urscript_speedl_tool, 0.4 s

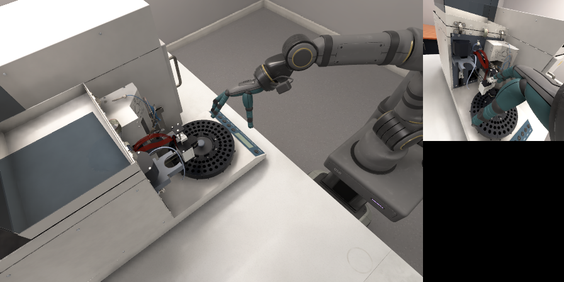R 18 474 394, -24 86 -44, -94 -9 34, 81, tips 13 -10 103, 18 89 104, 3 90 105. Camera 818, -6 82 57, 100 7 0

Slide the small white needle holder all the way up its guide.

speedl(in_tool([-0.047, 0.179, 0.086, -0.25, 0.33, 0.70]), a=5)
rq_move(0)
set_thumb([0.000, 0.000, 0.000])
set_index([0.000, 0.000, 0.000])
set_middle([0.000, 0.000, 0.000])
